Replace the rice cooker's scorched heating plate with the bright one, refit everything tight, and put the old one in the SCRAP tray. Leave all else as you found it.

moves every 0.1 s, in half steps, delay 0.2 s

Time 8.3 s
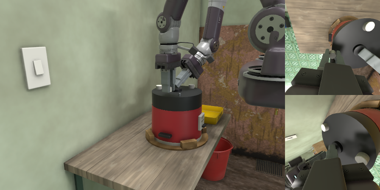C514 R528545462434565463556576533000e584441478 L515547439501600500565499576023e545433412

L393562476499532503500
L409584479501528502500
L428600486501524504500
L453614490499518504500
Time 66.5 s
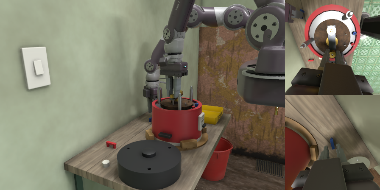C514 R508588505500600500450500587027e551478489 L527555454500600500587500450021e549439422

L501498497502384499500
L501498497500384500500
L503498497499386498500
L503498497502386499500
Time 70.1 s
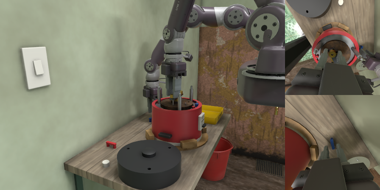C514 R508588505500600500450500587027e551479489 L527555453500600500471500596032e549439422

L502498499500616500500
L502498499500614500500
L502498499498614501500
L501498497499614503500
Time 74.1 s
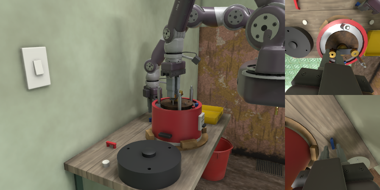C514 R508588505500600500450500587027e551479489 L527555454500600500551500586021e549439422

L502498499502386499500
L502498499502386499500
L502498499502386499500
L502498499502384499500
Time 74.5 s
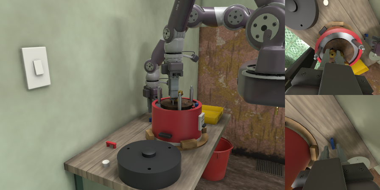C514 R508588505500600500450500587027e551479489 L527555454500600499470501595021e549439422

L502498499502384499500
L502498499503384501500
L502498499503386501500
L502498499500386500500
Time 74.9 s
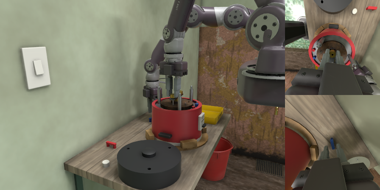C514 R508588505500600500450500587027e551478489 L527554454500600500409500541021e549439422

L502498499500392500500
L502498499500432500500
L502498499500474500500
hold
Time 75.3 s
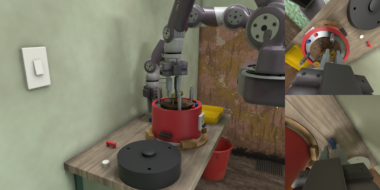C514 R508588505500600500450500587027e551478489 L527554454500600500404500471021e549439422

hold
L502498499500500500511
hold
L501498497500508500500
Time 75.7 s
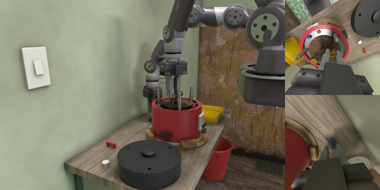C514 R508588505500600500450500587027e551479489 L527554454500600499408500460026e549439422

L501498497500544500500
L502498499500584500500
L502500499501604502500
L502500499501608502500
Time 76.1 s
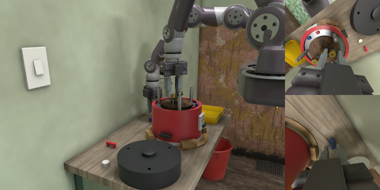C514 R508588505500600500450500587027e551479489 L527554453500600499402500481032e549439422

L503498497500606500500
L501498497500606500500
L502498499500608500500
L502498499500608500500
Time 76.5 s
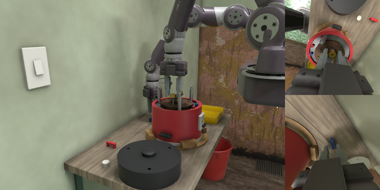C514 R508588505500600500450500587027e551479489 L527554454500600500412500547032e549439422

L502498499500608500500
L502498499498608501500
L502498499499608503500
L501498497501608502500
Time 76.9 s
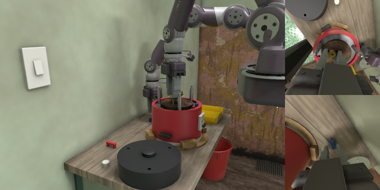C514 R508588505500600500450500587027e551479489 L527554454500600500480500598032e549439422

L501500497500608500500
L502500499500606500500
L502498499500606500500
L502498499498608501500
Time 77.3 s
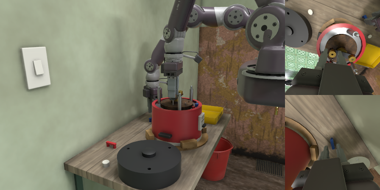C514 R508588505500600500450500587027e551479489 L527555453500600500556500583032e549439422

L501498497499608503500
L501498497501608502500
L502498499500608500500
L502500499498608501500
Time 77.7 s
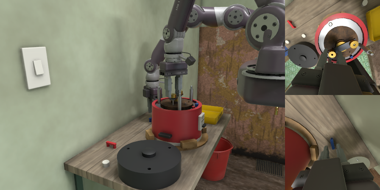C514 R508588505500600500450500587027e551479489 L527554454500600500598500520032e549439422

L502500499498608501500
L502498499500608500500
L501498497500606500500
L501498497501600502500
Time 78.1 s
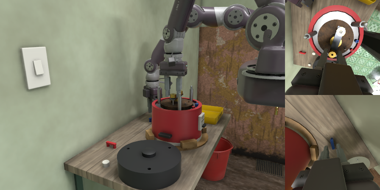C514 R508588505500600500450500587027e551479489 L527555454500600500583499444032e549439422

L501498497501564502500
L502498499500524500500
L502498499500504500500
L502498499500500500468
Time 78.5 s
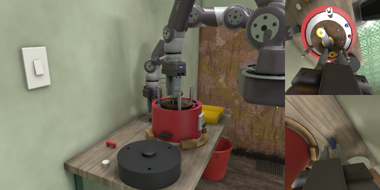C514 R508588505500600500450500587027e551478489 L527554453500600500540500408032e549439422

hold
hold
hold
L502498499500492500500
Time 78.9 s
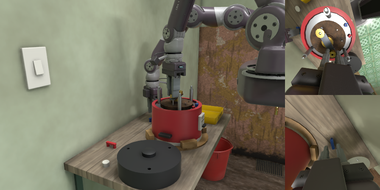C514 R508588505500600500450500587027e551479489 L527554454500600500539500408021e549439422

L502498499500454500500
L502498499500414500500
L502498499502394499500
L502498499502390499500
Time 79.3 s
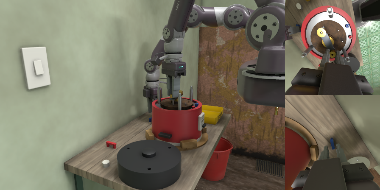C514 R508588505500600500450500587027e551478489 L527554454500600500558500419021e549439422

L502498499500388500500
L502498499500390500500
L502496499502390499500
L502496499502388499500
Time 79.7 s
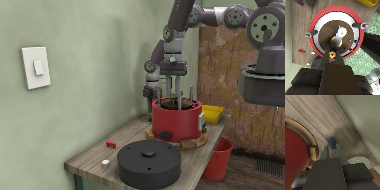C514 R508588505500600500450500587027e551478489 L527554454500600500597500476021e549439422

L502496499502388499500
L502496499502388499500
L502496499502390499500
L502496499502390499500
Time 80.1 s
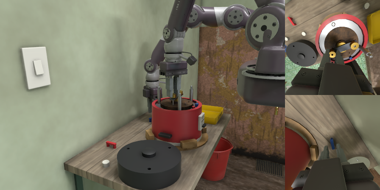C514 R508588505500600500450500587027e551478489 L527554454500600500579500562021e549439422

L502496499502388499500
L502496499502388499500
L502494499502390499500
L502494499502390499500
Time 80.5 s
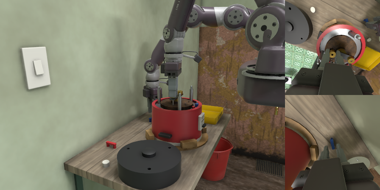C514 R508588505500600500450500587027e551478489 L527554454500600499509501600021e549439422

L502494499503388501500
L502494499503388501500
L502494499502388499500
L504496499502396499500
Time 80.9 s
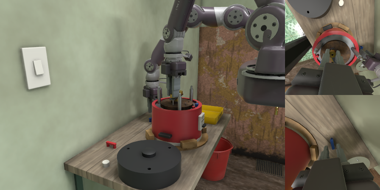C514 R508588505500600500450500587027e551478489 L527554454500600499435500576021e550438422

R502498499 L502498499500434500500
hold
L501500497
hold
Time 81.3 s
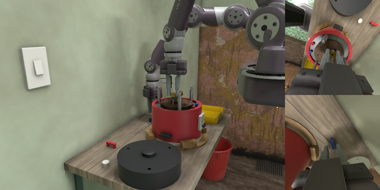C514 R508588505500600500450500587027e551478489 L527554454500600500403500526021e550438422

R501494497500502500500 L501496497
R503478497500516500500 L501480497
R506458492500534500500 L496466495
R513436483502556499500 L478468484
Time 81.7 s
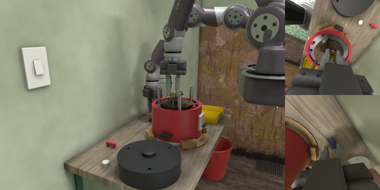C514 R508588505500600500451500587027e551478489 L527554453500600500403500526021e550438421

R521422474502572499503 L455484473
R529420465500584500500 L430508460
R531426460499590498500 L413528453
R534430457499590498500 L405544447
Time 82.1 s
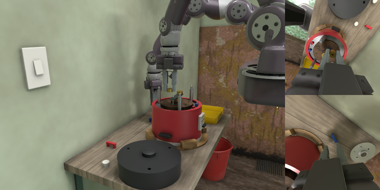C514 R510576502499600501486499599030e554467487 L522548451500600500403500526021e549436417

R536434456499590498500 L402552446
R539440453499592498500 L404558445
R539442453499592498503 L407564447
R539448453500590500500 L412570449
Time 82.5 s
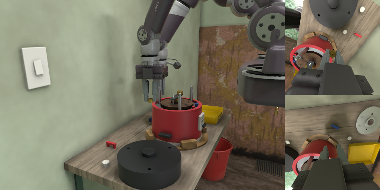C514 R518560492499600500556500583030e563448479 L500558440501600500403501526021e531446414

R537452454500592500500 L415576452
R537458454499592498500 L418582455
R537462454499592498500 L423586458
R537470458499590498500 L438590464
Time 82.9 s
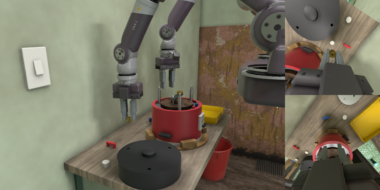C514 R525549482499600501595501530033e571438473 L481574430501600500403501526021e516462411

R536478461500590500503 L453588471
R530490465500586500500 L472572484
R526500470500578500500 L490552495
R519510481497562499500 L498534501
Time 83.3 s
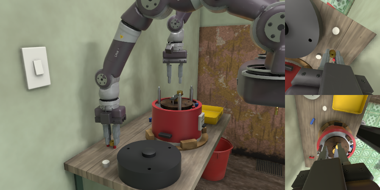C514 R532544473500600501594501465036e577433468 L469592423501600500403501526021e507480408

R510516492498542501500 L503522501
R506512498500522500500 L503510501
hold
hold
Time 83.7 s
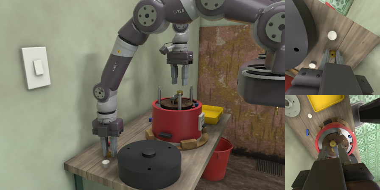C514 R535547470500600500573500432036e576433467 L468599423500600500403500526021e506485408

hold
R503518501
R503534501
R503538501
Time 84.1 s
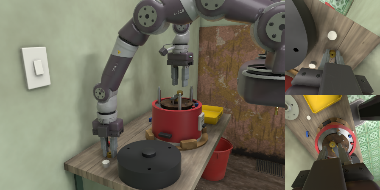C514 R535547470500600500572500431036e575434467 L468599423500600500403500526021e506485408

R502528499
R504516499
R502504499
hold
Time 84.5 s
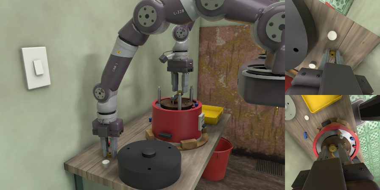C514 R535554470500600500572500431036e571438467 L468599423500600500403500526021e506485408

R503498501500500500464 L502502499501498502515
hold
hold
hold
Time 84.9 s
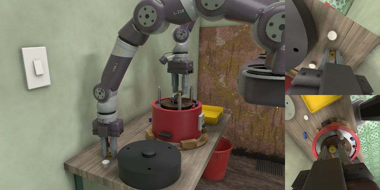C514 R535555470500600500572500431022e571438467 L468599423500600500403500525035e506485408

R502498499500494500500 L504494501
R502498499500456500500 L503482501
R502498499498414501500 L503466501
R502498499498394501500 L502460499
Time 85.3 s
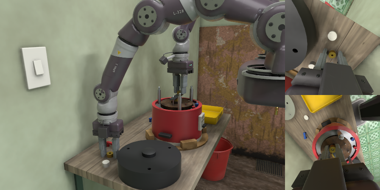C514 R535555470500600500575500434022e571438467 L468599423500600500403500525036e507484408

R502498499500390500500 L502464499
R502498499500390500500 L502478499
R502498499497390499500
R502498499497390499500
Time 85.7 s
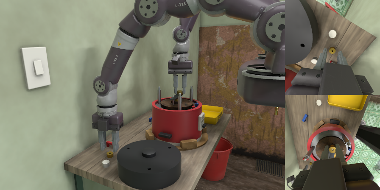C514 R535555470500600501600500504022e571438467 L468591423499600500403499525036e508478408

R502498499500390500500
R502498499500392500500
R502498499498392501500
R503498501498390501500
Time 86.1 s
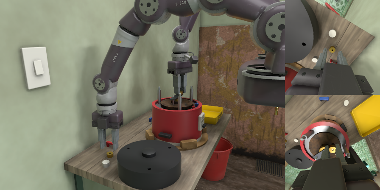C514 R535555470500600500567500574022e571438467 L468591423500600500403500525036e508478408

R503498501500390500500
R503498501500390500500 L503496501
R503498501500392500500 L503496501
R503498501498392501500
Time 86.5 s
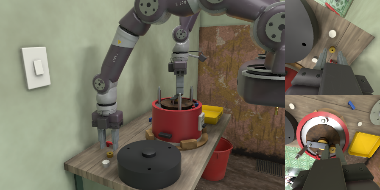C514 R535554470500600500494500600022e572438467 L468591423500600500403500525036e508478408

R503498501498390501500
R503498501500390500500
R503498501500390500500
R503498501500390500500
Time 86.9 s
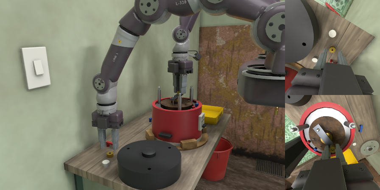C514 R535554470500600499425500566022e572438467 L468591423500600500403500525036e508478408

R503498501500392500500
R503498501500392500500
R503498501500390500500
R503498501498390501500
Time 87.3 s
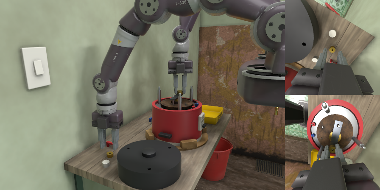C514 R535554470500600500400500492022e572438467 L468591423500600500403500525036e508478408

R503498501498398501500
R503498501500436500500
R503498501501476502500
hold
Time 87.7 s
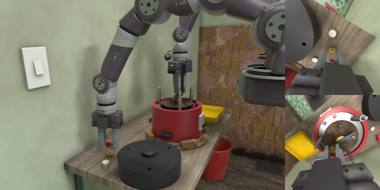C514 R535554470501600500432500427021e572438467 L468591423500600500403500525036e508478408

R503498501500500500500
hold
hold
R503498501500500500511
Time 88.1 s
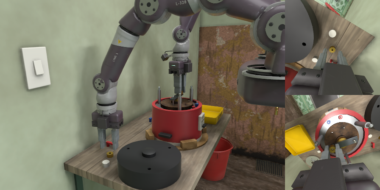C514 R535554470500600500435500424021e572438467 L468591423500600500403500525036e508478408

hold
hold
hold
R502498499500508500500
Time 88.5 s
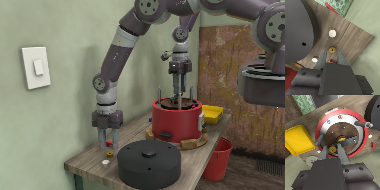C514 R535554470500600500435500424032e572438467 L468591423500600500403500525036e508478408

R502498499500546500500
R502500499501588502500
R503500501501610502500
R504498501500614500500
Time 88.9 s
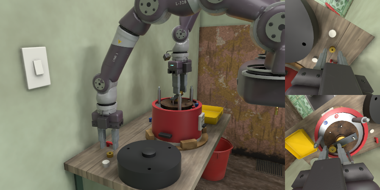C514 R535554470500600500415500448032e572438467 L468591423500600500403500525036e508478408

R504498501500616500500
R502498499502614499500
R502500499502614499500
R502500499500614500500
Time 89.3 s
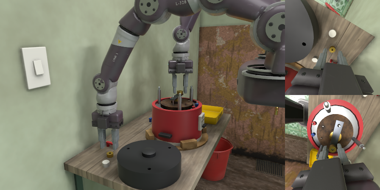C514 R535554470500600500404500528032e572438467 L468591423500600500403500525036e508478408

R503498501500616500500
R503498501500616500500
R503498501500614500500
R502498499500614500500
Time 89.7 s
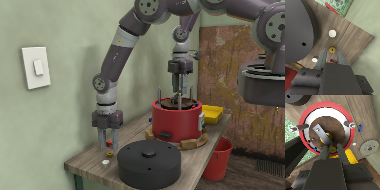C514 R535554470500600500457500590032e572438467 L468591423500600500403500525036e508478408

R502498499500616500500
R502498499500614500500
R503498501500614500500
R503498501502614499500
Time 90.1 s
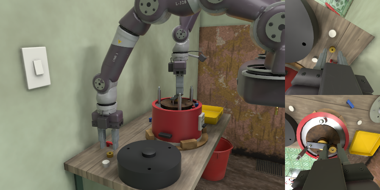C514 R535554470500600500529500596032e572438467 L468591423500600500403500525036e508478408

R504500501502614499500
R504500499501616502500
R502498499501616502500
R502498499500614500500
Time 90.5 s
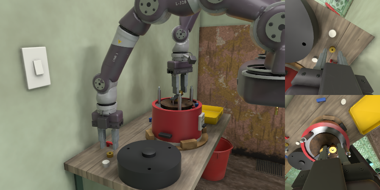C514 R535555470500600500594500533032e572438467 L468591423500600500403500525036e508478408

R503498501500614500500
R503498501502616499500
R503498501502616499500
R502498499501614502500
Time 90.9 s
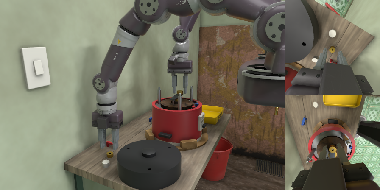C514 R535554470501600500588500452032e572439467 L468591423500600500403500525036e508478408

R502498499501614502500
R502498499500606500500
R503498501500568500500
R503500501502526499500
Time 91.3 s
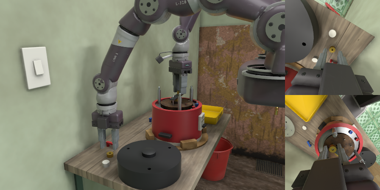C514 R535554470500600500526500403032e572439467 L468591423500600500403500525036e508478408

hold
R504498499500500500468
hold
hold
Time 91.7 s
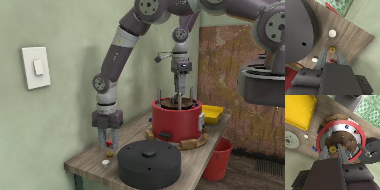C514 R535554470501600500514500401022e572439467 L468591423500600500403500525036e508478408

hold
R503498501500492500500
R503498501500452500500
R503498501498410501500
R503498501498390501500
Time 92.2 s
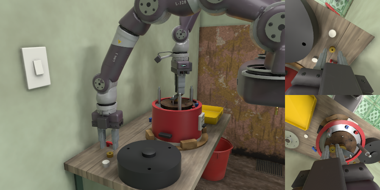C514 R535554470501600500520500402021e572439467 L468591423500600500403500525036e508478408

R503498501498386501500
R503498501498386501500
R503498501498386501500
R503498501500386500500
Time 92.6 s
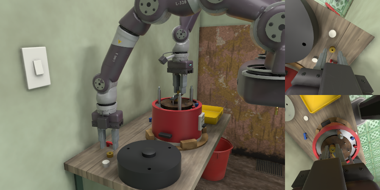C514 R535554470500600500577500437021e573439467 L468591423500600500403500525036e508478408

R503498501500384500500
R503498501500384500500
R503498501500386500500
R503498501500386500500
